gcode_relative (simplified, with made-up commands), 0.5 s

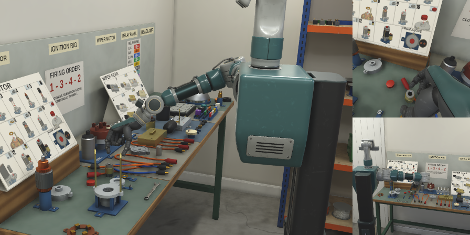R 528 -352 101, 8 49 -87, 99 -17 0, 28, tips 15 16 124, 16 75 125, 6 44 74, -10 40 66, -21 39 59. Base. Camera 127 1027 656, 13 -95 -28, -99 -14 4

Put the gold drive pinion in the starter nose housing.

G91 G1 X0.7 Y-3.2 Z-3.2 A0.5 B-0.3 C-0.1 S28.6
M100 (thumb) 0.0 -5.7 1.0
M100 (index) -1.0 8.6 1.0
M100 (middle) 0.0 0.0 1.0
M100 (ring) 0.0 0.0 2.0
M100 (little) 0.0 0.0 1.0
